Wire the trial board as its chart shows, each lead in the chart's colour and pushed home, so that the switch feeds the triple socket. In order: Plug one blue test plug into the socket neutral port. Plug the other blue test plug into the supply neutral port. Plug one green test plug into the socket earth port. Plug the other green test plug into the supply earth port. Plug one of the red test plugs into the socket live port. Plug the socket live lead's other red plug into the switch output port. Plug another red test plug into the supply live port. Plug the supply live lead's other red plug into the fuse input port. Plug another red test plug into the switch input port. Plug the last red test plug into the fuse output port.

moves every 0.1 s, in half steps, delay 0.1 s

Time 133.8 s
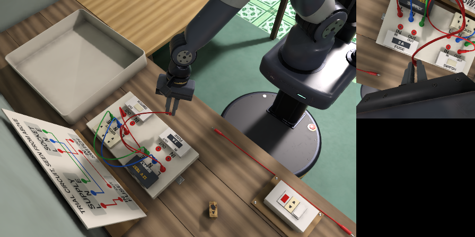C559 R483691366478593471403483518009e548572403

R522490451464516498500
R515494446465514496500
R498504436467514497500
R481512423468516499500
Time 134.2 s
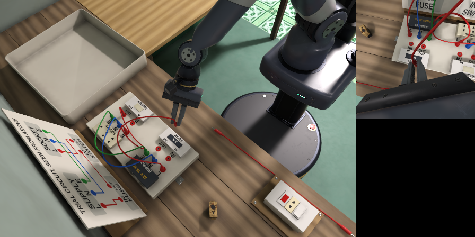C559 R487689355474583451406490533009e549572402

R470520417473514500500
R466522422476510499500
R477522450486506499500
R490516483494504501500
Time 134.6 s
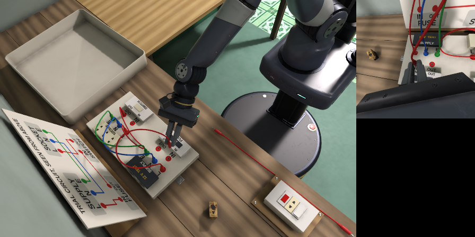C559 R481694338470572438410499543009e542580394

R500506497
R502502501
hold
hold
